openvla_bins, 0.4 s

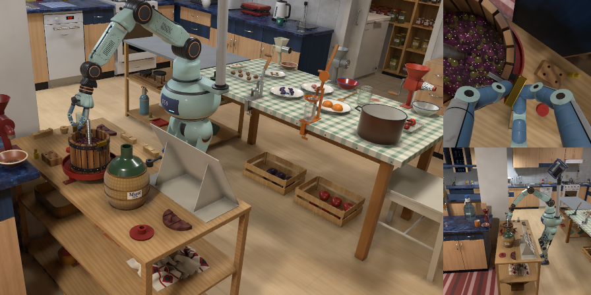R -638 -96 1924, -27 96 11, -76 -28 59, 8, tips 0 -16 146, 7 7 143, -6 7 143. Base. Camera 1021, 8 -89 -44

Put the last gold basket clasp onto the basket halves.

128 130 129 128 128 128 0 128 128 128 128 128 128 128 128 128 128 128 128
